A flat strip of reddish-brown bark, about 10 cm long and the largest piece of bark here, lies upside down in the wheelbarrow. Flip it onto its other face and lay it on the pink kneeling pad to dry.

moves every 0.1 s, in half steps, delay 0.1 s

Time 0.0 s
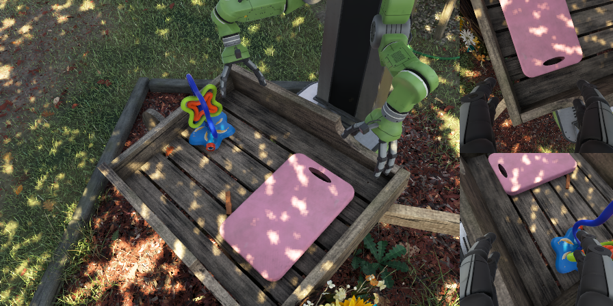C550 R489709495515585449403501474126t518426647i518574647m482574647r482426647e552652553 L574704410473596498460490591126t518574647i518426647m482426647r482574647e600659485

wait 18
R500496497 L500498497497502500500t500499500i500501500m500501500r500499500
R498480486503500500500t500506500i500494500m500494500r500506500 L503490479488514495500t500494500i500506500m500506500r500494500
R494460471506502500500t500512500i500489500m500489500r500511500 L506480458474530488500t500488500i500512500m500512500r500488500
R491446455506502500500t500511500i500489500m500489500r500511500 L509474440463540481500t500489500i500511500m500511500r500489500
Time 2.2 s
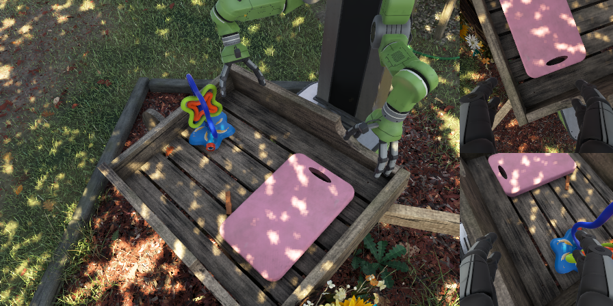C550 R488706493515585450403502474123t518430647i518570647m482570647r482430647e551652553 L574702406476597494467498594123t518570647i518431647m482431647r482570647e601659485

R489436444507502499500t500509499i500490499m500490499r500510499 L512474427455546475500t500491500i500511500m500511500r500489500
R485430436508502501500t500506500i500489500m500489500r500511500 L514474415450548469500t500494500i500511500m500511500r500489500
R484430432508502501500t500505500i500489500m500489500r500511500 L516472410446548464500t500495500i500511500m500511500r500489500
R485432426510502499500t500505500i500488500m500488500r500512500 L514470409444544461500t500495500i500511500m500511500r500489500
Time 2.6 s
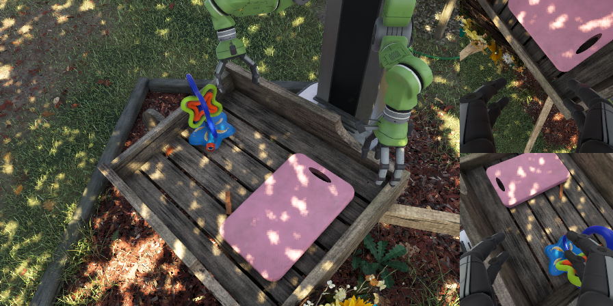C550 R486692480513589455403503476097t518442647i518555647m482555647r482445647e541652552 L577697389488594468503533594096t518557647i518445647m482445647r482555647e601659481

R485434424510502499500t500507500i500489497m500489497r500511497 L513468410444538461500t500493500i500511497m500511497r500489497
R484438419511504501500t500508500i500489492m500489492r500511492 L508466414442536463500t500492499i500511492m500511492r500489492
R483444418513504500500t500508500i500487486m500487486r500513486 L505460420439534462500t500492499i500512486m500512486r500488486
R481450416513504500500t500509497i500488487m500488487r500512487 L497454429439532462500t500491496i500510487m500510487r500490487
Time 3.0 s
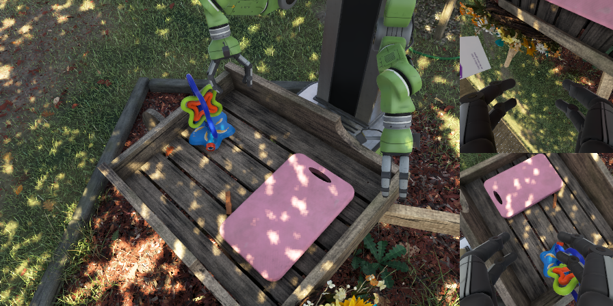C550 R482679463512592463402504479072t518451647i518539641m482539641r482461641e527648540 L580689368498575434542561568072t518548646i518461641m482461641r482539641e601659482

R481456413513504500500t500509493i500489492m500489492r500511492 L491450437440530464500t500491492i500504493m500504493r500496493
R480462409514504501500t500509490i500492497m500492497r500509497 L484444448439530465500t500491490i500502497m500502497r500498497
R481470406515504503500t500511487i500497499m500497499r500503499e450458401 L475440458439530465500t500491490i500499500m500499500r500501500e503498510
R481480403517506501500t500511491i500497500m500497500r500503500e456454399 L468436472439532465500t500489497i500510496m500510496r500490496
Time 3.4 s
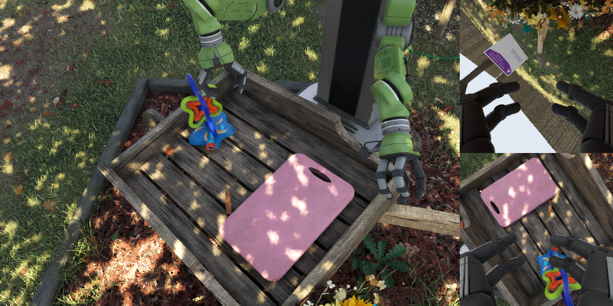C550 R478670444511596474402507482047t518464638i518526631m482526631r482474631e514639521 L577677354496540408570566526052t518536637i518468631m482468631r482532631e602659484

R480492402520506502500t500508495i500498500m500498500e459448396 L463436481439532465500t500503503i500501499m500501499r500499499e502502509
R479506405520506502500t500506499 L458436494440532464500t500501499e498498501
R479516407521506503500t500499502i500492497m500492497r500509497 L452434502440532464500t500500495
R485530424523508502500t500502500i500499500m500499500r500501500 L449438512440532464500
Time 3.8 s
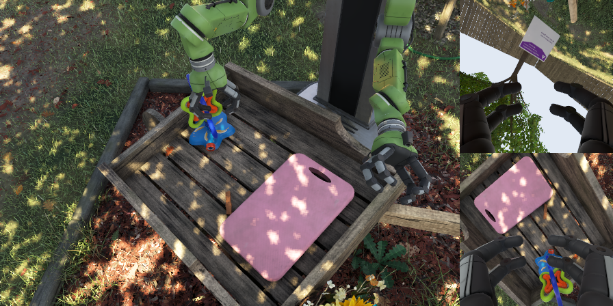C550 R473670423510599489401509488034t518474631i518524631m482524631r482476631e504627498 L567662350479501402587546482047t518533635i518470630m482470630r482530630e603659486

R490538442521506503500r500498500 L446440517442530463500t500499497
R494538468515504503500i500503501m500503501r500496501 L446442523442528463500
R497534487508504504500 L444446529442528463500
R499522498i500501500m500501500 L443450532442528463500
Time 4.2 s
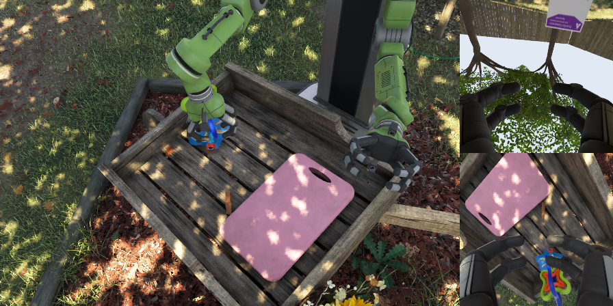C550 R471677412509599504401510493031t518476631i518523630m482523630r482477630e500613480 L555648354455471416587506451046t518531631i518469630m482469630r482531630e601660483

R498508501498500501500 L443454532442528463500
L446458533440528464500
L448460531439530465500
L451460531440530467500
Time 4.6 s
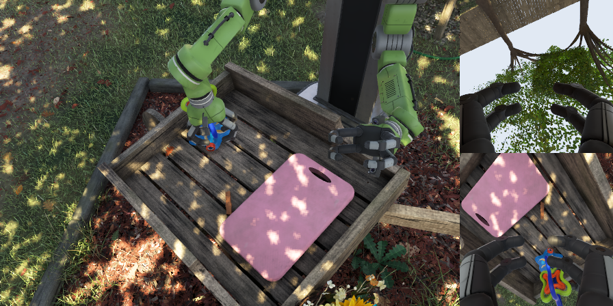C550 R471679412509600505401509493032t518476631i518524630m482524630r482476630e499612479 L542638362430456444571459443046t518531631i518469630m482469630r482531630e599660474

L453462532443530470500
L456462532443534473500
L461462531444536474500
L466464531447538474500
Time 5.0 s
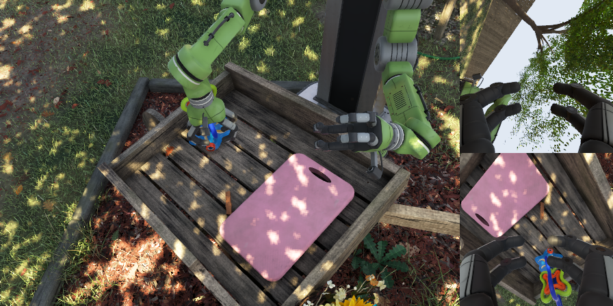C550 R471679412508600504401509493032t518476631i518524630m482524630r482476630e499612479 L531630369412457482547424455046t518531631i518469630m482469630r482531630e597659459

L469464532450540475500
L469464532451544476500
L472466532456546477500
L475468529461544476500
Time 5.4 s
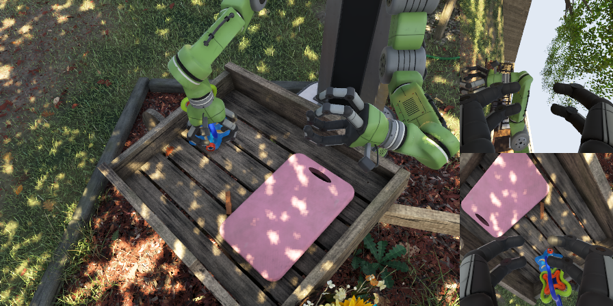C550 R471679412508600504401509493032t518476631i518524630m482524630r482476630e499612479 L524624377406474523521405478046t518531631i518469630m482469630r482531630e594653440

L475470526465542474500
L477474522471536478500
L483480517479528481500
L491488511488514489500
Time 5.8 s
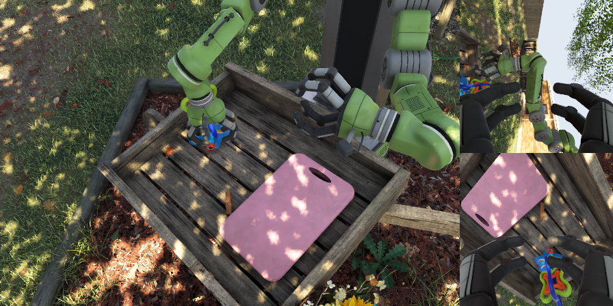C550 R471679412508600504401509493032t518476631i518524630m482524630r482476630e499612479 L519619382415498553501400498046t518531631i518469630m482469630r482531630e589643424

hold
L500498503499502498500
hold
hold
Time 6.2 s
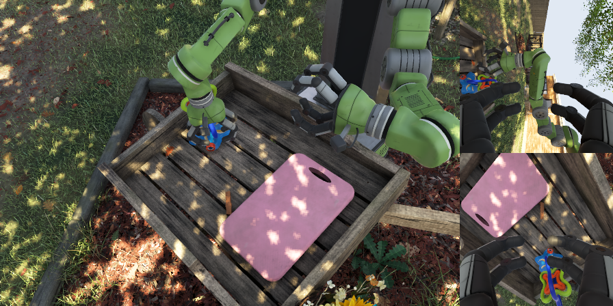C550 R471679412508600504401509493032t518476631i518524630m482524630r482476630e499612479 L519619383417503556498400501046t518531631i518469630m482469630r482531630e587640420

hold
hold
R502496506 L501498504
L501496507
R502496506
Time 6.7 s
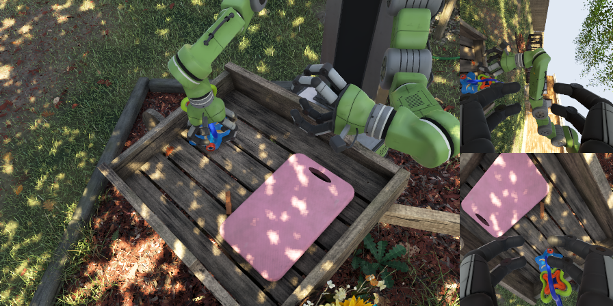C550 R471679412508600504401509494032t518476631i518524630m482524630r482476630e499612479 L519619383417503556498400501046t518531631i518469630m482469630r482531630e587640420

hold
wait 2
R500500503 L501500502
R500506503e497504497 L501504502e499506498
R501514504e497514497 L500512503e499514498
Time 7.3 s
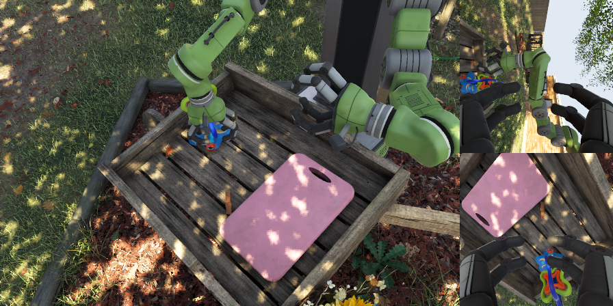C550 R471679412509600504401509493032t518476631i518524630m482524630r482476630e500613479 L519619383417503556498400501046t518531631i518469630m482469630r482531630e587640420

R501522504e497522497 L500522503e500522500
R500528503e497528497 L500528503e500530500
R501536504e497536497 L500536503e499538498
R501542504e497540497 L500542503e500542500
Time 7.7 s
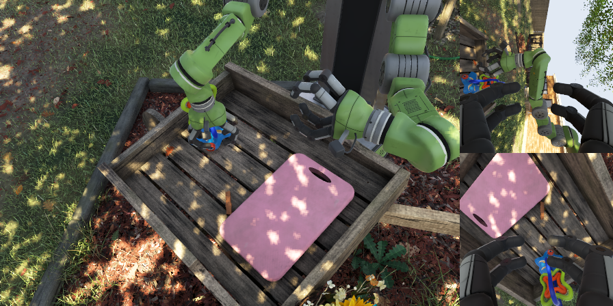C550 R471684412509600504401509493032t518476631i518524630m482524630r482476630e500618479 L519623384417503556498400501046t518531631i518469630m482469630r482531630e587645420

R500548503e497540497 L500548503e501542502
R500546503e499540496 L500546503e500542500
R503544503e497540497 L500544503e500542500
R501540502e499540496 L501540504e500540500
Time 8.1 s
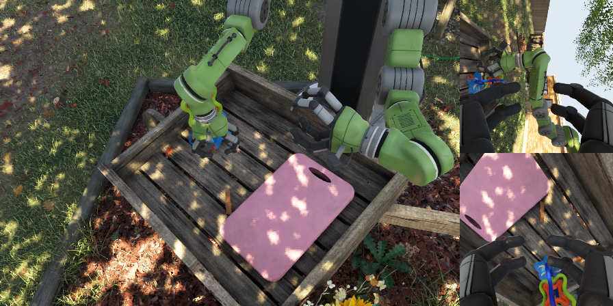C550 R471695413509600505401509493032t518476631i518524630m482524630r482476630e499627479 L519634383417503556498400501046t518531631i518469630m482469630r482531630e587654421

R500538503e497538497 L503540503e500540500
R500538503e497538497 L501540502e499540498
R501542504e497540497 L500540503e499540498
R501538502e497538497 L500538503e499540498
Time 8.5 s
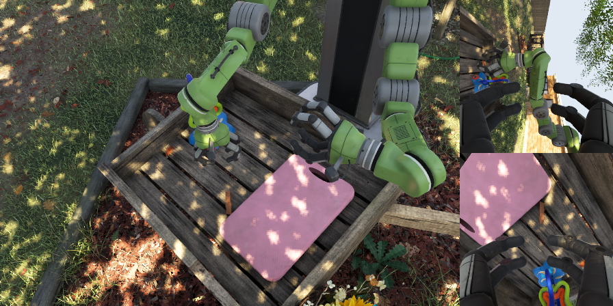C550 R471704413509600505401509493032t518476631i518524630m482524630r482476630e499636479 L519643384417503556498400501046t518531631i518469630m482469630r482531630e587663421

R501538502e497538497 L500540503e499540498
R501538504e497538497 L500538503e499540498
R501536504e499538498 L500536503e499540498
R500540503e497540497 L501538502e499540498
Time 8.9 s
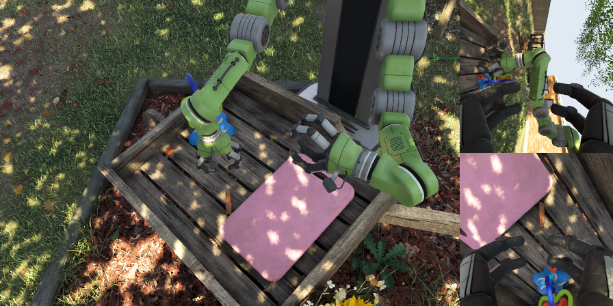C550 R471713412509600504401509493032t518476631i518524630m482524630r482476630e500645479 L519652384417503556498400501046t518531631i518469630m482469630r482531630e587672421

R501540502e497540497 L501540502e499540498
R501540502e497540497 L500542503e500540500
R501538504e497538497 L500538503e500540500
R501536504e499538498 L500536503e499540498
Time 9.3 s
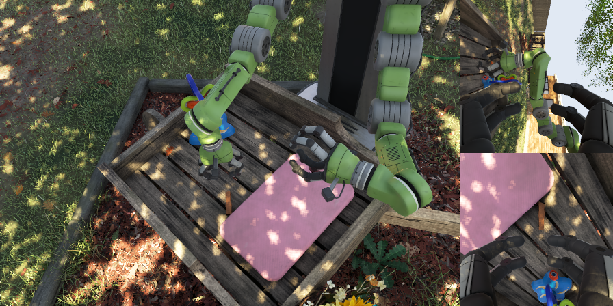C550 R471722412509600504401509493032t518476631i518524630m482524630r482476630e500654479 L519661384417503556498400501046t518531631i518469630m482469630r482531630e587681421

R500540503e497540497 L500538503e499540498
R501540502e497540497 L500540503e500540500
R501538502e497538497 L501538502e500540500
R500536503e497538497 L501536502e499540498
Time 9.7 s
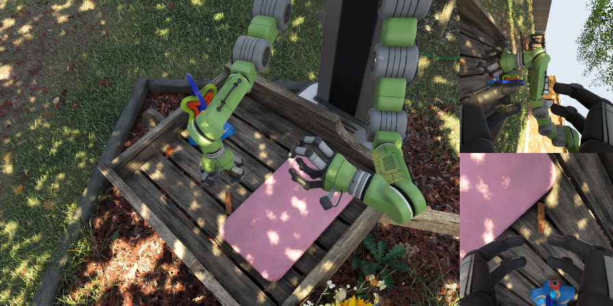C550 R471731412509600504401509494032t518476631i518524630m482524630r482476630e499663479 L519670384417503556498400501046t518531631i518469630m482469630r482531630e587690421

R500540503e497538497 L501540502e499540498
R501540504e499538498 L500540503e500540500
R501538502e499538498 L498538501e500540500
R501540502e497540497 L500540503e499540498
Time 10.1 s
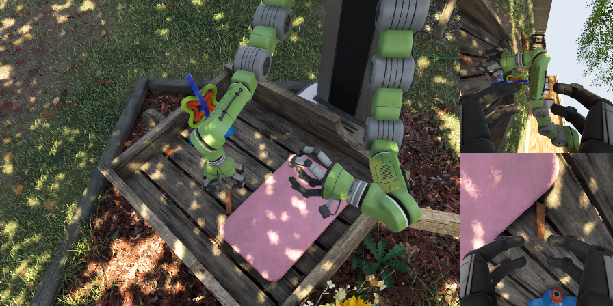C550 R471740413509600504401509494032t518476631i518524630m482524630r482476630e499672479 L519679384417503556498400501046t518531631i518469630m482469630r482531630e587699421

R501540502e497540497 L500540503e500540500
R500538503e499538498 L501538502e500540500
R500536503e499538498 L501536502e499540498
R500532503e499538498 L501532502e500540497
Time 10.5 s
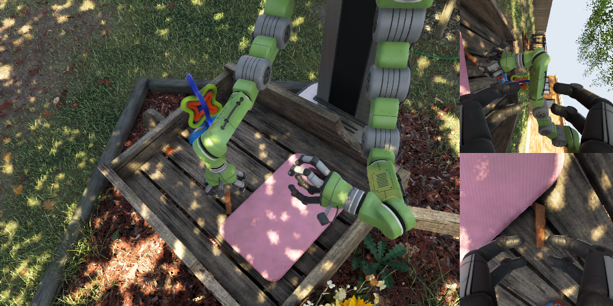C550 R471749412509600504401509493032t518476631i518524630m482524630r482476630e499681479 L519688384417503556498400501046t518531631i518469630m482469630r482531630e587708421

R501524502e499534498 L498524501e499534496
R501516502e499524498 L498516501e499524498
R501508502e499510498 L500508503
R501502504
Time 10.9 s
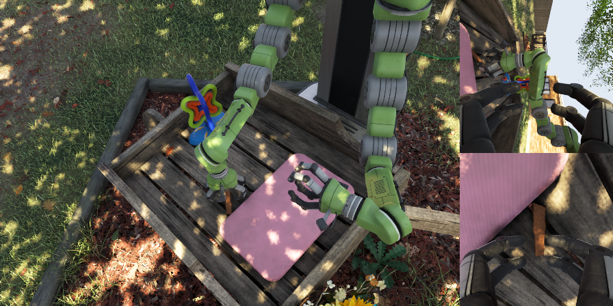C550 R471754412509600504401509494032t518476631i518524630m482524630r482476630e500688479 L519694384417503556498400501046t518531631i518469630m482469630r482531630e587715420

R501500504
hold
hold
R495500491500498500500
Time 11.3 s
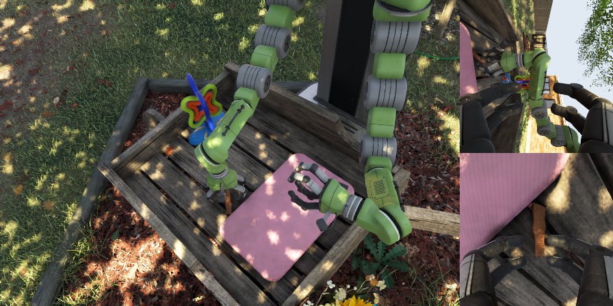C550 R471755412509600504401509494032t518476631i518524630m482524630r482476630e500689479 L519694384417503556498400501046t518531631i518469630m482469630r482531630e587716420

R489498481502496499500
R490496485
hold
R500498503497500500500
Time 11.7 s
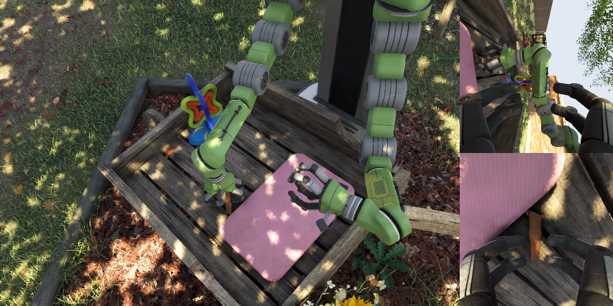C550 R469755410509599506401510492032t518476631i518524630m482524630r482476630e497682475 L519694384417503556498400501046t518531631i518469630m482469630r482531630e587716420

R501496502
hold
hold
hold
R501502504
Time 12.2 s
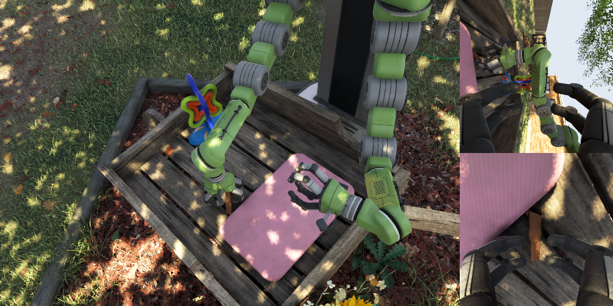C550 R470755409509599505401510492032t518476631i518524630m482524630r482476630e497682476 L519694384417503556498400501046t518531631i518469630m482469630r482531630e587716420

R502506506
R502508509
R502508509
R501508507
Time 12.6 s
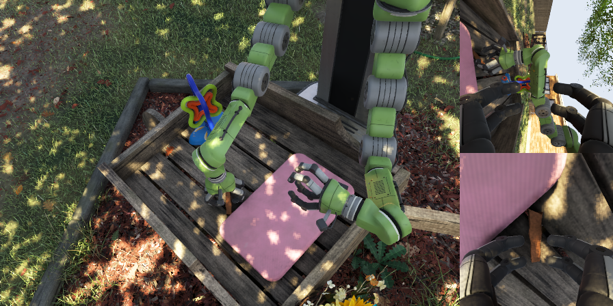C550 R470756410509599505401510492032t518476631i518524630m482524630r482476630e498684476 L519694384417503556498400501046t518531631i518469630m482469630r482531630e587716420

R501508504
R501510504
R503508503
R503508503
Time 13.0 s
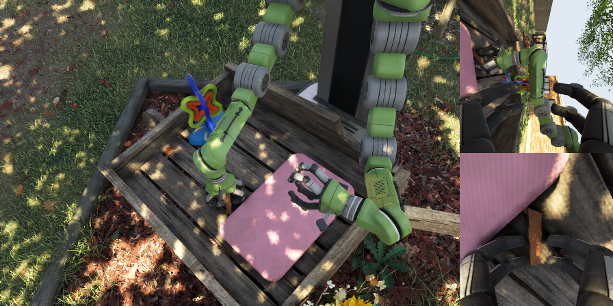C550 R470759411509599505401510492032t518476631i518524630m482524630r482476630e498685477 L519694384417503556498400501046t518531631i518469630m482469630r482531630e587716420

R503510503
R501510502
R500498503
Rm500501501
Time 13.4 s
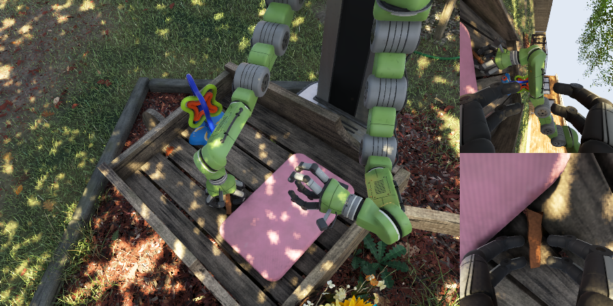C550 R470760411509599504401510492032t518476630i518523630m482523630r482476630e498685476 L519694384417503556498400501046t518531631i518469630m482469630r482531630e587716420

hold
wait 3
Rt500503500i500498500m500498501r500502500
R501498504t500508500i500493500m500493500r500508500
Rt500512500i500488500m500488500r500512500
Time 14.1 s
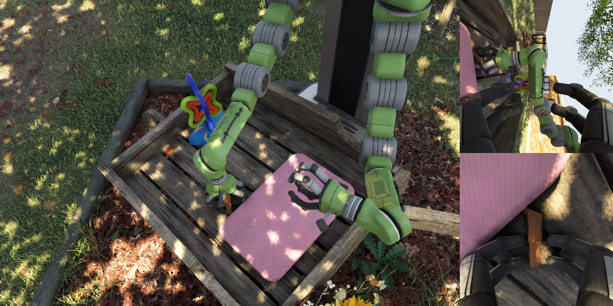C550 R470759411509599505401510492031t518477631i518523630m482523630r482476630e498685477 L519694384417503556498400501046t518531631i518469630m482469630r482531630e587716420

Rt500500499i500498499m500498499r500502499
Rt500500498i500497498m500497498r500503498
Rt500502497i500494496m500496497r500504497
Rt500505498i500493497m500493497r500506497
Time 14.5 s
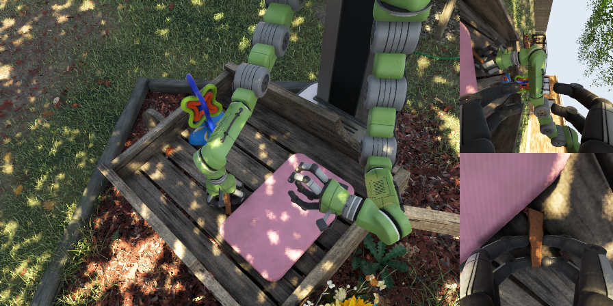C550 R470759411509599505401510492020t518482630i518517630m482516630r482483630e498686477 L519694384417503556498400501046t518531631i518469630m482469630r482531630e587716420

Rt500505499i500493498r500506498
hold
hold
Rm500495498
Ri500493497
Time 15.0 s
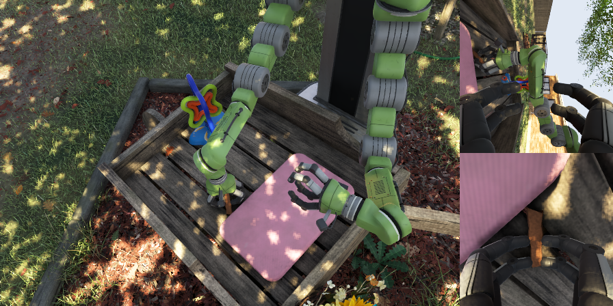C550 R470759411509599505401510492015t518484630i518515629m482514629r482486629e498686477 L519694384417503556498400501046t518531631i518469630m482469630r482531630e587716420

R503496503
R501480504
R500462506
R500446506497504490500
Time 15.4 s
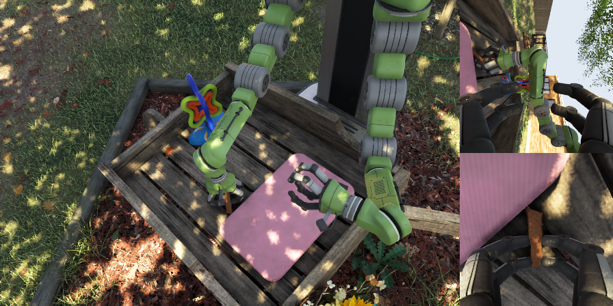C550 R470757411509599504401510492015t518484630i518515629m482514629r482486629e498686477 L519694384417503556498400501046t518531631i518469630m482469630r482531630e587716420

R504438507495510478500
R508428506491514468500
R516422507489516459500
R524418506488516455500
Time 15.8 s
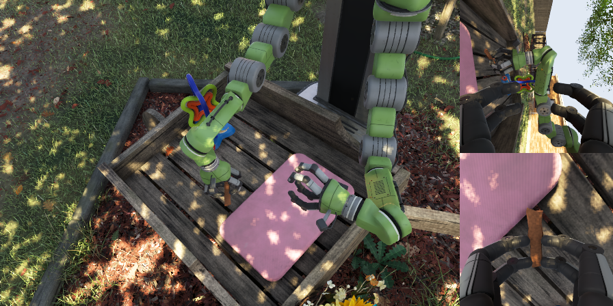C550 R472743412526596498404526498015t518484630i518515629m482514629r482486629e495682480 L519694384417503556498400501046t518531631i518469630m482469630r482531630e587716420

R531418505488518452500e472466519 Le500500500
R537420503488518452500e478486521
R542424503488518452500e484498524 Le500498500
R545428504488518452500t500505497i500494497e492506528 Le500500497
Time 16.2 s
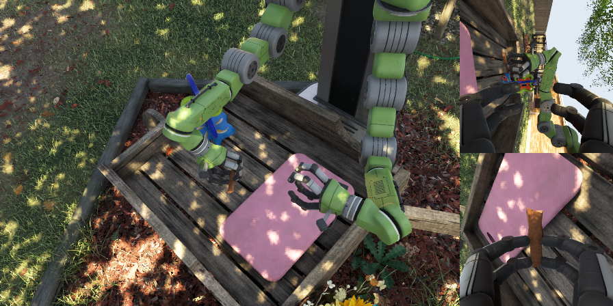C550 R479726412555582484418556506015t518484630i518515629m482514629r482486629e489676484 L519694384417503556498400501046t518531631i518469630m482469630r482531630e587716420

R549434503487518451500
R554436502487518451500e505522530
R555440500488518452500e514528532 Le500500500
R555444500487518454500
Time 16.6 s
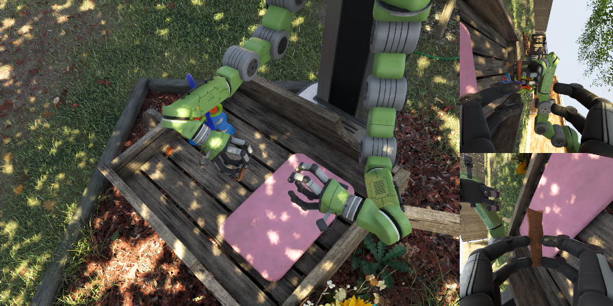C550 R491711411576557468443581510015t518484630i518515629m482514629r482486629e490679491 L519694384417503556498400501046t518531631i518469630m482469630r482531630e587716420

R555450500485518452500 L498498504
R555456500487518451500 L489498509
R552460500487516454500 L477498517
R545468501489514459500 L465498524
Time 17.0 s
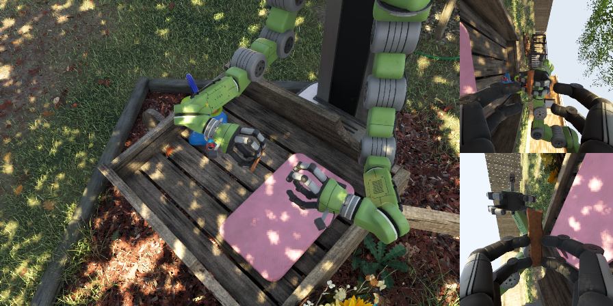C550 R503700410584526453474596507015t518484630i518515629m482514629r482486629e496687500 L517694385417503556498400501046t518531631i518469630m482469630r482531630e586716420

R535476501490512464500 L458498531
R525484502492510472500 L453498535
R520488502493508480500 L449498536
R511492501495504488500 L452498533497498500500
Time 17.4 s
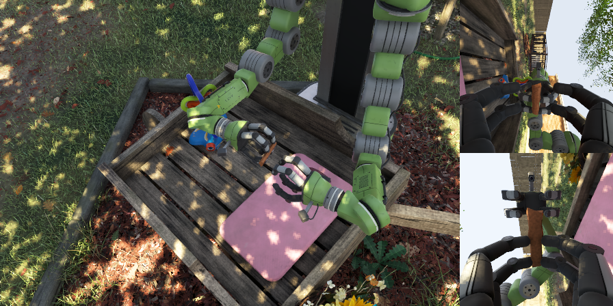C550 R510695410583504445496600502015t518484630i518515629m482514629r482486629e502695506 L508694391418503557497400501046t518531631i518469630m482469630r482531630e583718424

L458498531
L467498523
L476498518
L488498510
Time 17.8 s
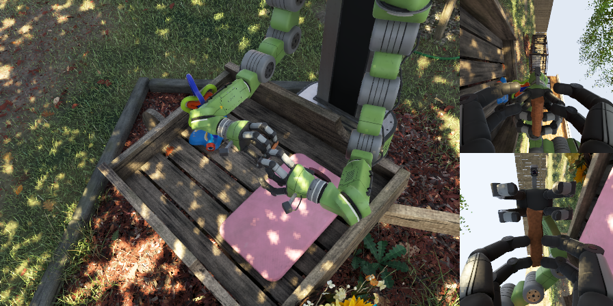C550 R510694410583500444500600501015t518484630i518515629m482514629r482486629e504696507 L499694397417504556497400502046t518531631i518469630m482469630r482531630e580720427

hold
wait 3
R500500500
L500498500
hold
